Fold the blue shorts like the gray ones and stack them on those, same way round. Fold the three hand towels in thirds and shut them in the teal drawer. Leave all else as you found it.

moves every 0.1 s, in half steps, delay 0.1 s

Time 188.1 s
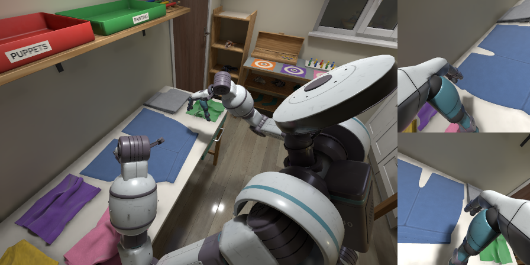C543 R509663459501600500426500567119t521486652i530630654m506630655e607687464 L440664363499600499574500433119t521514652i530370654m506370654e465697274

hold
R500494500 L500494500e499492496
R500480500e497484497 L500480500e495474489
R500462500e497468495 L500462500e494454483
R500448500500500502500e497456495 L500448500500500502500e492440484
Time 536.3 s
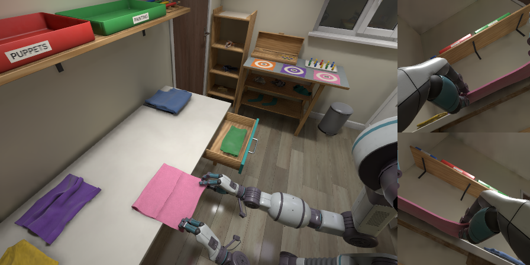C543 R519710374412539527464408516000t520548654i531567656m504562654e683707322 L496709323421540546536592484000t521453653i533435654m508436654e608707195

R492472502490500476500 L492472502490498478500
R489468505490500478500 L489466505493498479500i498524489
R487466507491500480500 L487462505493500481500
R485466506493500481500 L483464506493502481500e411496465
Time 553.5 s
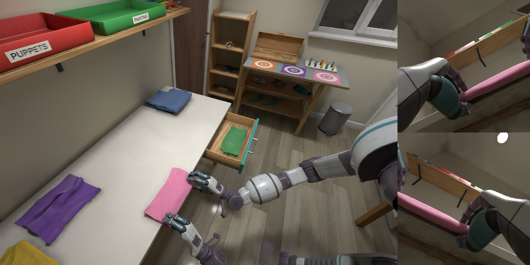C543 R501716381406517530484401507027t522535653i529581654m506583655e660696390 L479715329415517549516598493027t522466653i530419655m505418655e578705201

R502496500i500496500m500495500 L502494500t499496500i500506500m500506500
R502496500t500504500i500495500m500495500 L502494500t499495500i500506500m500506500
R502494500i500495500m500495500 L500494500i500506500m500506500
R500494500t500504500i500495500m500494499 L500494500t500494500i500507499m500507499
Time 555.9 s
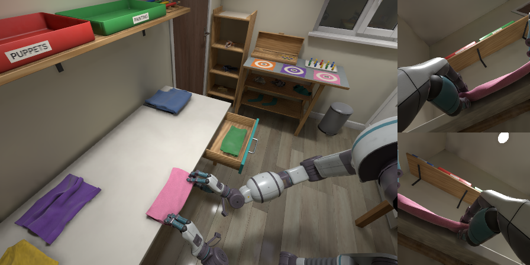C543 R502712380406518530483402507002t522545654i531568656m505568656e662695392 L479711329415518549517598493003t522458653i531434654m507435656e579705200

R502466500496500491500 L502468500496500491500t504462484i497523489
R499460502494502483500 L500460500492498484500m502514493
R497454503490502478500 L496454501490498478500
R496448501490500478500 L496450501490500476500i497524489
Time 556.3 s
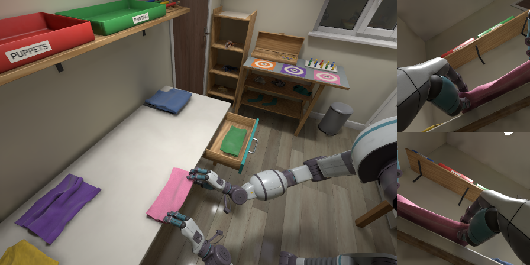C543 R502705381409530529472405512002t522545654i531568656m505567655e668695390 L479704329417529547527596488001t522457653i531434654m505437655e587707200

R496448501490500478500 L496448501490500478500t504461483m502515492
R496450501490500478500 L496448501493500479500
R498454500491500480500 L498450500493500481500e494502508
R498454500491498482500 L498452500493500481500
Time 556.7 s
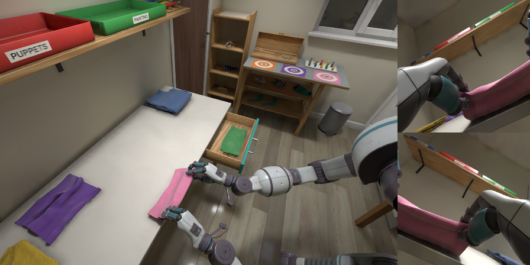C543 R501695381415546527458411518002t522545654i531568656m505566655e670695389 L479694329423545545542589482001t522458653i532435654m506438655e594709206

R498456500491498482500 L496456501491500480500i496523489
R496456501491500480500 L499458502491500480500
R498460500491500480500 L499458502491500480500
R498458500493500479500 L500458502491500480500
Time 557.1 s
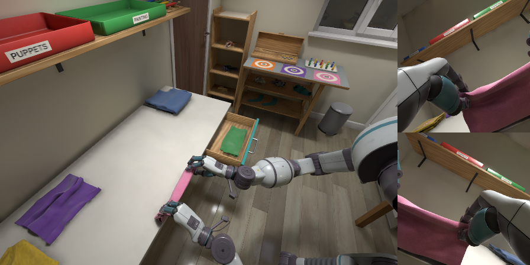C543 R501687381422558523446419524002t522545654i531568656m505566655e665688401 L478685330430558542553581477001t522458654i531436654m506438655e579706201

R500462500493500481500 L498462500491502482500i497523489
R500476498 L500478500
L500492498
R502500500500500498500 L502500500500500498500
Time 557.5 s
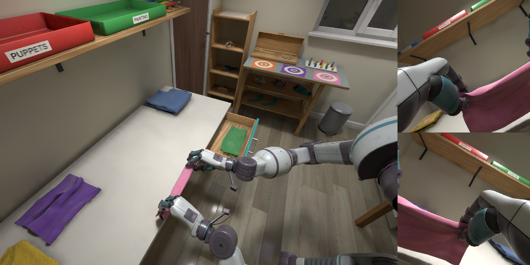C543 R501681381428567520439426527001t522545654i531568656m505566655e661683408 L478680330436566539561575473001t522459654i531436654m506438655e571703201

L500496500
hold
hold
B500499500
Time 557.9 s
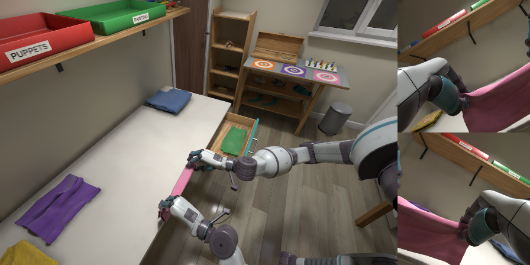C543 R501681381429567520438426527001t522545654i531568656m505566655e661683408 L479679330436567539561574473001t522459654i531436654m506438655e570703201

B500497500
B499495500
B499492500
R500500502 B499490500
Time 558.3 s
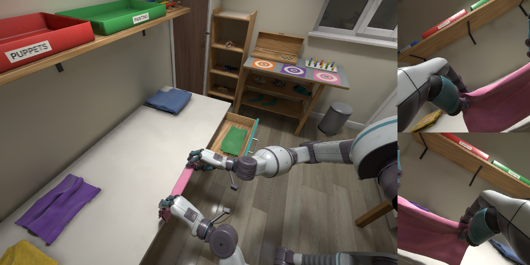C543 R502681382429567520438426527001t522545654i531568656m505566655e662683410 L479679331436567539561574473001t522459654i531436654m506438655e571703202

B499488500
B499485500
B499483500
B499481500
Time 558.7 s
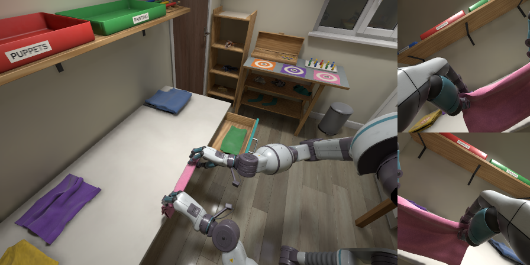C543 R504681387429567521438426527001t522545654i531568656m505566655e664683415 L482679336436566539561574473001t522459654i531436654m506438655e574703208

B498479500
B498476500
B498474501
B498473501
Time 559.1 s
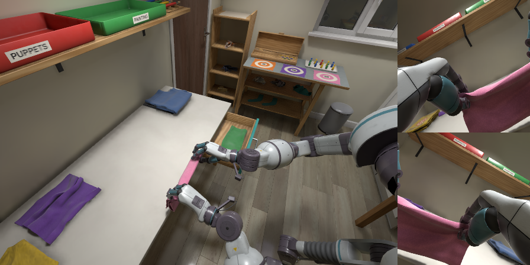C543 R508681394429567520438426527001t522545654i531568656m505566655e667683422 L485679342436566539561574473001t522459654i531436654m506438655e577703214

B497471500
B497469500
B497468500
B497466500
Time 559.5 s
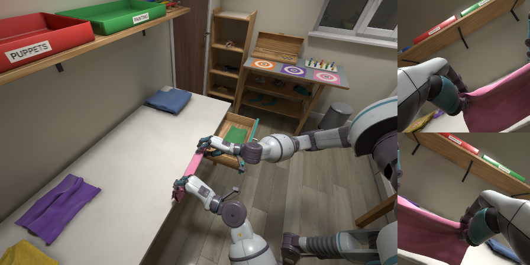C543 R514681406429567520438426527001t522545654i531568656m505566655e674683435 L492679354436566539561574473001t522459654i531436654m506438655e585703227

B497465500
B497463500
B497462500
B497461501
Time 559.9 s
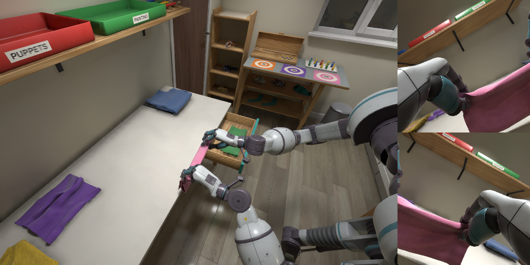C543 R521681419429567520438426527001t522545654i531568656m505566655e682683449 L499679368436566539561574473001t522459654i531436654m506438655e592703241

B497460501
B497460500
B496459500
B496458500
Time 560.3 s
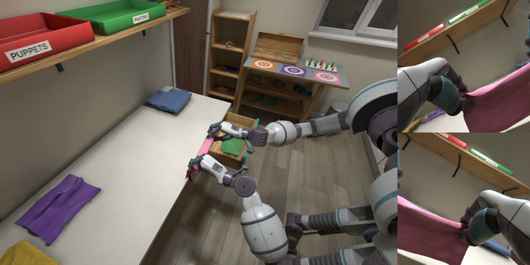C543 R528681434429567520438426527001t522545654i531568656m505566655e689683464 L506679382436566539561574473001t522459654i531436654m506438655e600703256

B496458500
B497458500
B497458501
B497458501
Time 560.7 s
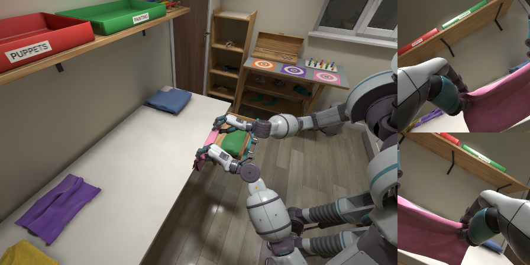C543 R537681449429567520438426527001t522545654i531568656m505566655e697683479 L515679398436566539561574473001t522459654i531436654m506438655e608703271

B496458500
B496458500
B496459500
B497459500
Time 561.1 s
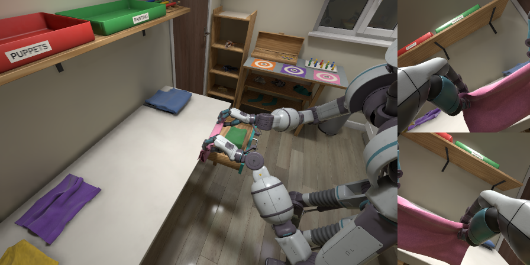C543 R545681465429567520438426527001t522545654i531568656m505566655e705683495 L523679413436566539561574473001t522459654i531436654m506438655e616703287

B497460500
B497461501
B497462501
B497463500
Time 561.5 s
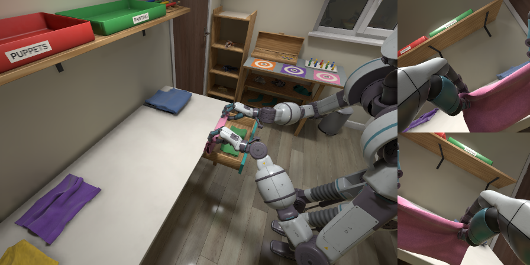C543 R552681479429567520438426527001t522545654i531568656m505566655e713683510 L530679428436567539561574473001t522459654i531436654m506438655e624703301

B497465500
B497466500
B497467500
B497469500
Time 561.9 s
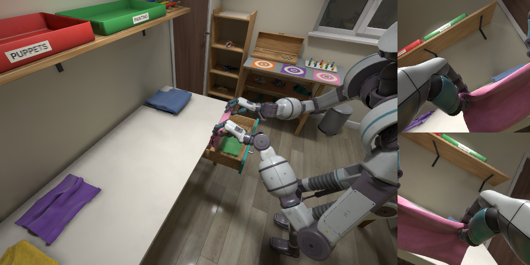C543 R558681491429567520438426527001t522545654i531568656m505566655e718683519 L536679439436566539561574473001t522459654i531436654m506438655e629703311

B498471500
B498473500
B498474500
B498476501
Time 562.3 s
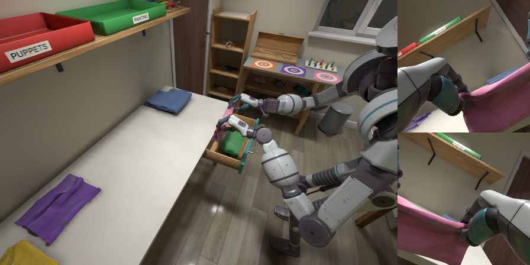C543 R565681503429567520438426527001t522545654i531568656m505566655e725683533 L542679452436566539561574473001t522459654i531436654m506438655e636703324

B498478501
B498481500
B498483500
B499485500
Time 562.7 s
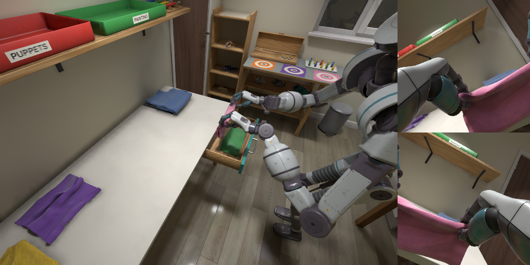C543 R568681510429567520438426527001t522545654i531568656m505566655e728683539 L546679459436566539561574473001t522459654i531436654m506438655e639703330

B499487500
B499490500
B499492500
B500495500
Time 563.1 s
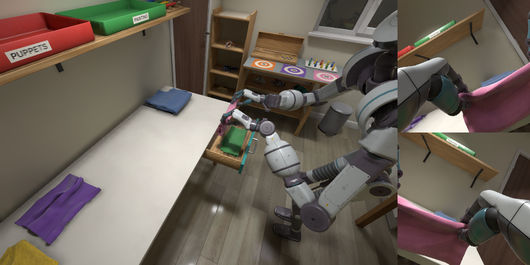C543 R571681515429567520438426527001t522545654i531568656m505566655e730683543 L549679463436567539561574473001t522459654i531436654m506438655e642703335

B500497500
hold
hold
hold
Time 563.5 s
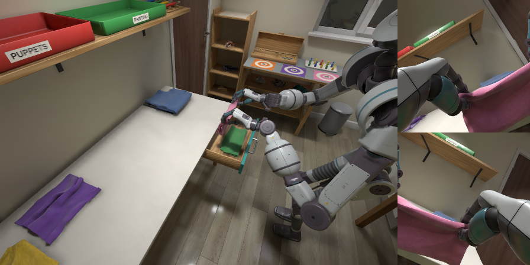C543 R571681516429567520438426527001t522545654i531568656m505566655e731683545 L549679465436567539561574474001t522459654i531436654m506438655e642703336

R502526500 L500526500
R502552500 L500554500
R502566500500502502500e520526466 L500568500500502500500
R502560500 L500562500
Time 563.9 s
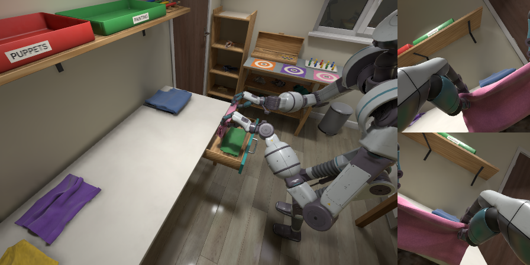C543 R572689516428567520438426527001t522545654i531568656m505566655e733686541 L549688465436566539561574473001t522459654i531436654m506438655e647704336

R503560497 L500562498e526504496
R504560499 L502560500500500498500e524506498
R502560500498500499500 L502558500
R502558500 L504558499
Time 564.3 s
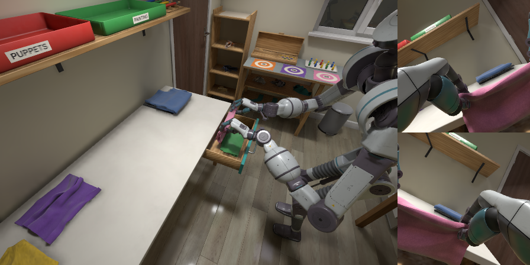C543 R572702516429567520438426527001t522545654i531568656m505566655e737690534 L549701465437567539561574473001t522459654i531436654m506438655e653706336

R504550499e509512479 L504552499500500498500
R505548497500500498500 L507548496499500496500
R509540496498500492500 L509540494496500493500
R513536495495500489500 L513536495495500489500
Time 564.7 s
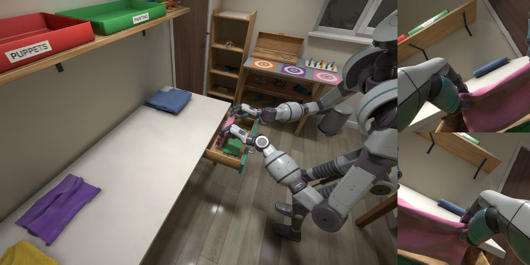C543 R574712515430569519437428528001t522545654i531568656m505566655e738692531 L551711464439569539563572472001t522459654i531436654m506438655e658707337

R518530491495500487500 L517530494495500487500e487492481
R522530490494500485500 L522530490492500485500i498523489e486490477
R522528490494500483500 L524528488492500484500e484490477
R522530490491500482500 L524530490491500480500
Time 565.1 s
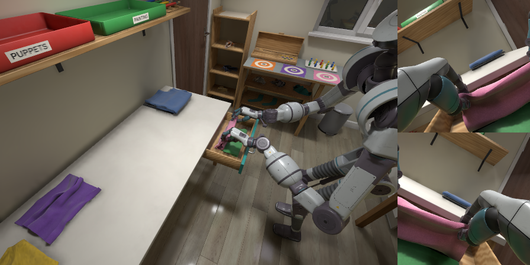C543 R577718513436575517431434530001t522545654i531568656m505566655e739691533 L555716462444575536569566470001t521459654i530436654m506438655e657706334

R524532490491500480500 L524530490491500480500t505459483i499524489
R522528490491500480500 L522528490491502480500
R522526488490500478500 L522528490491502480500
R520526491490500478500 L520526491490500478500t505458482
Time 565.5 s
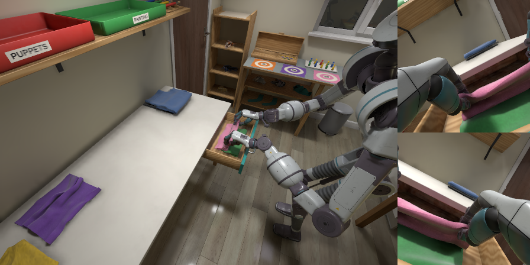C543 R583725510449585511422448535001t522544654i531568656m505565654e739687538 L561724460457585531578552465001t521459654i529436654m506439655e653704330

R519524493491498480500e487478530 L518524491490500478500i500524488
R518522491491498480500e485480529 L517522494491500480500
R517518494493500481500e487484522 L515520494491500482500
R515518494494500483500e487488516 L515516494492500484500
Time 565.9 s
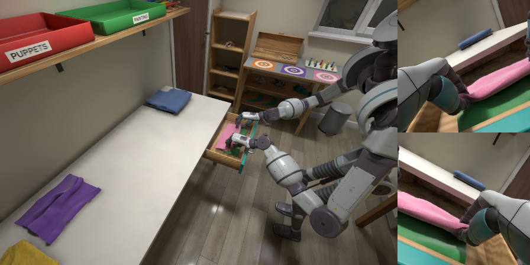C543 R588730509461592506416462537001t522544654i531567656m505565654e737684543 L565729458469592525585538463001t521459654i529437654m506439655e650703329

R511512495494500485500 L513512493494500485500
R511512495495500487500 L511512495495500487500
R507506496496500491500 L505508497
hold
